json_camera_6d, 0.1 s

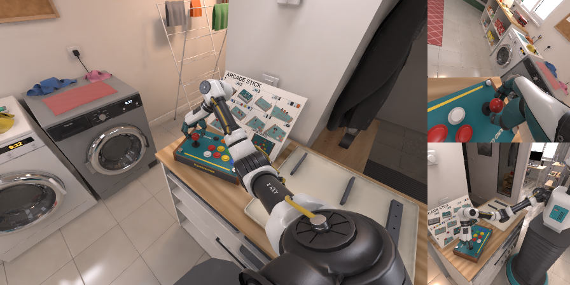R -79 -29 755, -1 73 68, -99 6 -8, 33, tips 15 22 124, 24 71 125, 6 70 125, -10 40 66, -22 39 60. Base. Head -38 42. Camera 611, 1 -73 -69
{"arm": {"position": [-0.079, -0.029, 0.755], "rotation": [0.100, 0.681, -0.725, -0.995, 0.059, -0.081], "gripper": 0.033, "thumb": [0.015, 0.022, 0.124], "index": [0.024, 0.071, 0.125], "middle": [0.006, 0.070, 0.125], "ring": [-0.010, 0.040, 0.066], "little": [-0.022, 0.039, 0.060]}, "base": [0.000, 0.000, 0.000], "head": [-0.662, 0.733]}

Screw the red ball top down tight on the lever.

{"arm": {"position": [-0.081, -0.029, 0.754], "rotation": [0.025, 0.683, -0.730, -1.000, 0.007, -0.027], "gripper": 0.026, "thumb": [0.015, 0.024, 0.124], "index": [0.024, 0.067, 0.125], "middle": [0.006, 0.067, 0.125], "ring": [-0.010, 0.040, 0.066], "little": [-0.021, 0.039, 0.059]}, "base": [0.000, 0.000, 0.000], "head": [-0.661, 0.733]}
